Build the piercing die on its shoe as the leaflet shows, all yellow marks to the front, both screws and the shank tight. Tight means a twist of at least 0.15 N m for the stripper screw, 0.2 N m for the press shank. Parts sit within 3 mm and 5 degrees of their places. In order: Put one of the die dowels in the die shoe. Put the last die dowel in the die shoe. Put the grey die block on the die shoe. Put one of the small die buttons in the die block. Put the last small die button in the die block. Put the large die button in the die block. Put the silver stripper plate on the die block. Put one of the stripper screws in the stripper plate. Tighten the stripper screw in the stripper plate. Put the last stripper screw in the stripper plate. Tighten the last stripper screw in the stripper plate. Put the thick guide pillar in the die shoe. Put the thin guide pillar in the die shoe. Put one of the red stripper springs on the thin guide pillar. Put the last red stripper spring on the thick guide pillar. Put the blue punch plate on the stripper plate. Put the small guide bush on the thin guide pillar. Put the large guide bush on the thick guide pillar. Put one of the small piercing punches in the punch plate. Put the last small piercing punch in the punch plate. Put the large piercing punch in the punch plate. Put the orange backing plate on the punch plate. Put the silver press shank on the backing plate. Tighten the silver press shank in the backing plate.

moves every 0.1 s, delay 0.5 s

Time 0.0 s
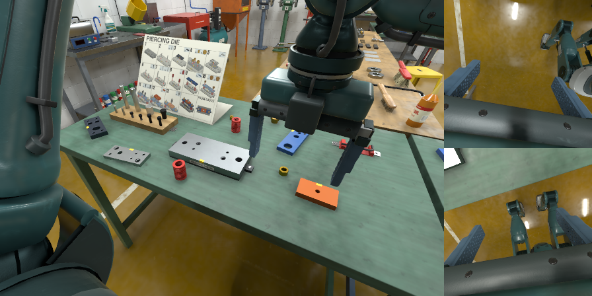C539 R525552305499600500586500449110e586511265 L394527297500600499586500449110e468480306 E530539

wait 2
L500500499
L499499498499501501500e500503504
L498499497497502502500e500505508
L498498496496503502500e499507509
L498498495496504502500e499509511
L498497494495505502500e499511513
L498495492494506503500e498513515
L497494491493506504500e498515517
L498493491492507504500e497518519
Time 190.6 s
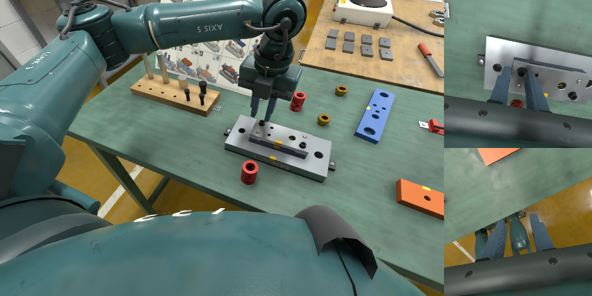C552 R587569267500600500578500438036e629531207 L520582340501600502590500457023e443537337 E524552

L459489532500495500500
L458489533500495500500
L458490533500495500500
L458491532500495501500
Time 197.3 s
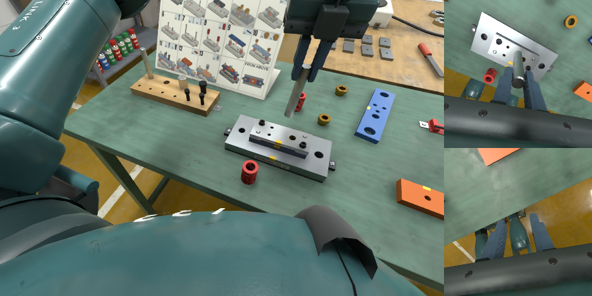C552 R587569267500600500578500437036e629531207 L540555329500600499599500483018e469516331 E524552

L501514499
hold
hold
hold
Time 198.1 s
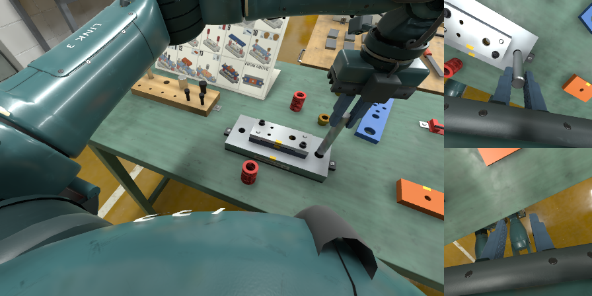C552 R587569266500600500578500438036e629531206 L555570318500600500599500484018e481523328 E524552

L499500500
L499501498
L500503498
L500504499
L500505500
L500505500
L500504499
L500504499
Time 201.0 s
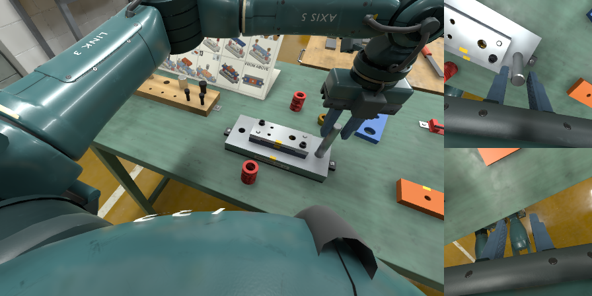C552 R587569266500600500578500438036e629531206 L555576317500600500598500483029e481526329 E524552

L456493530500497501500e456499511
L456494530500498501500e458500508
L457495530500498500500e458500505
L457497530500497500500
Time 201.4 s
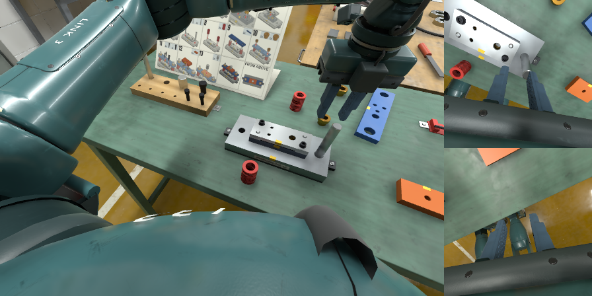C552 R587569267500600500578500437036e629531207 L546566323501600500599499485029e472521331 E524552

L456497531500497501500
L456498531500497501500
L456498530500497500500
L456499530500497500500
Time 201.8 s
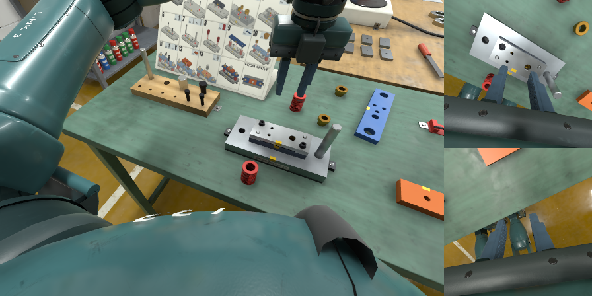C552 R587569266500600500578500438036e629531206 L527563337501600500599499489032e453521335 E524552

L457499530500497501500
L457499531500497501500
L456499531500497500500
L456499530500497500500
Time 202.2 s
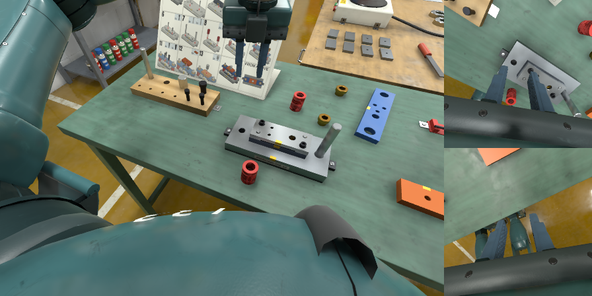C552 R587569267500600500578500438036e629531206 L508562351501600500600499494032e436522335 E524552

L456500530500497501500e481500493
L457500530500497501500e484498493
L457500530501497500500
L456501531501497500500
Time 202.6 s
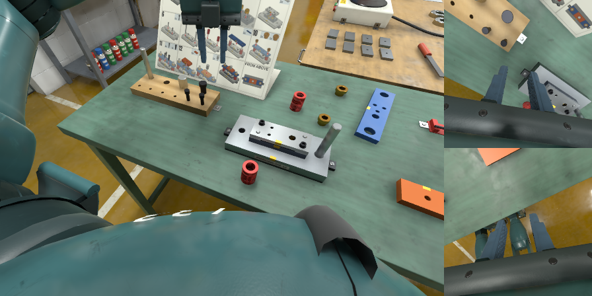C552 R587569267500600500578500438036e629531206 L488562365501600500600499498032e423525332 E524552

L456503531500497501500
L456504530500497501500
L457505530
L459507528500498500500
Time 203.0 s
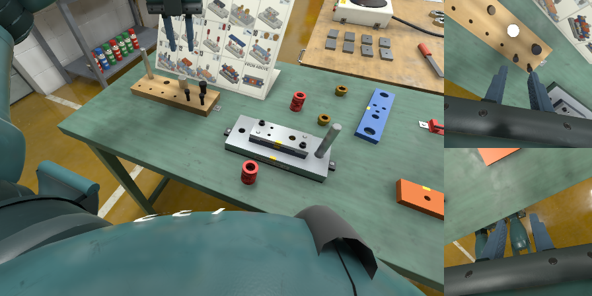C552 R587569266500600500578500438036e629531207 L469562378500600500600500503032e415525329 E524552

L469511522
L480512515501498501500
L491508508
hold
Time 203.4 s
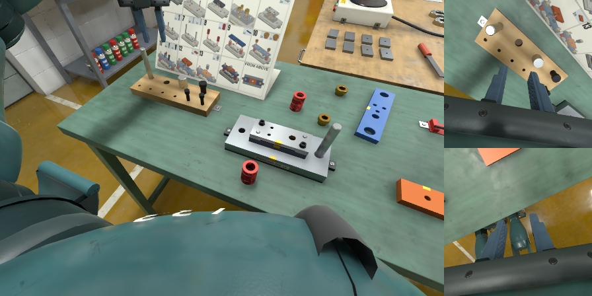C552 R587569267500600500578500438036e629531207 L450564392500600499600500506032e414526329 E524552

hold
hold
hold
hold
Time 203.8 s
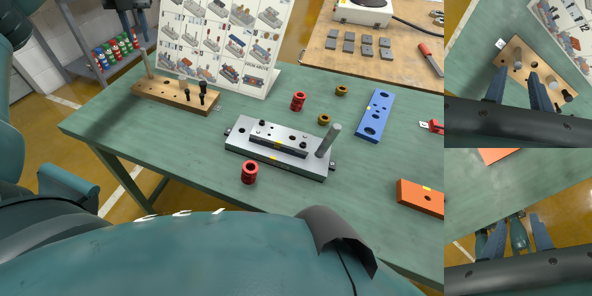C552 R587569266500600500578500438036e629531206 L440568399500600500600500509032e415527330 E524552

L500506500
L501514500
L501519500
L500521500
L499517500
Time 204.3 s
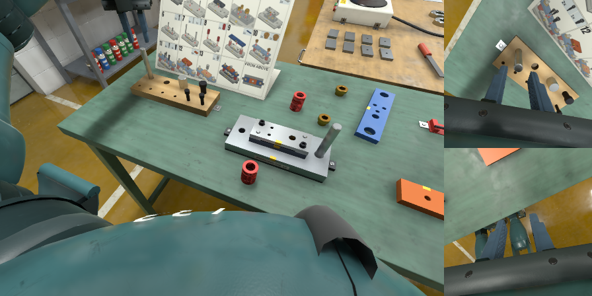C552 R587569267500600500578500438036e629531207 L440568399500600500600500509032e415527330 E524552

L500512500
L501506499
hold
hold
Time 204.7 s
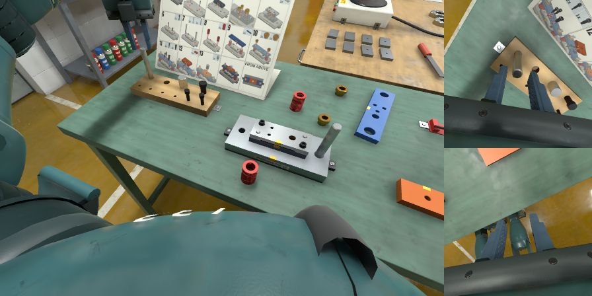C552 R587569267500600500578500438036e629531207 L440575399500600500600500509032e414530329 E524552

L500500501500500499468
hold
L500500500
hold
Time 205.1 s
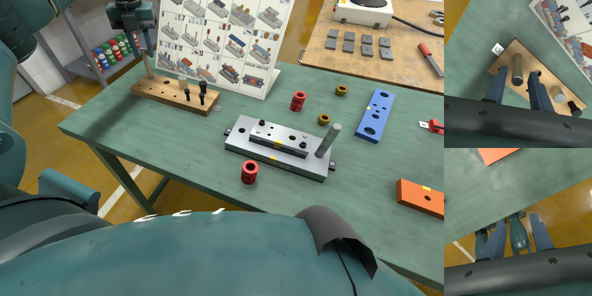C552 R587569267500600500578500438036e629531207 L440579399500600500600500509032e413532329 E524552

hold
hold
hold
hold
